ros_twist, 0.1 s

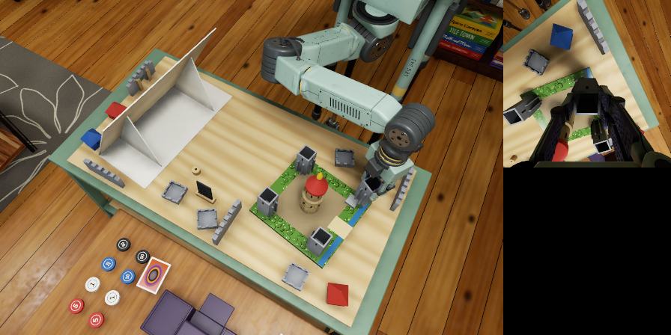R 630 250 165, 0 1 -100, 42 91 0, 39. Base. Camera 1126 258 985, -38 -29 -88, -61 79 0

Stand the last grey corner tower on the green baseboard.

twist: {linear: {x: 0.003, y: -0.064, z: -0.100}, angular: {x: 0.05, y: -0.03, z: 1.00}}
gripper: {position: 0.028}
cmd_vel: {linear: {x: 0.000, y: 0.000}, angular: {z: 0.00}}
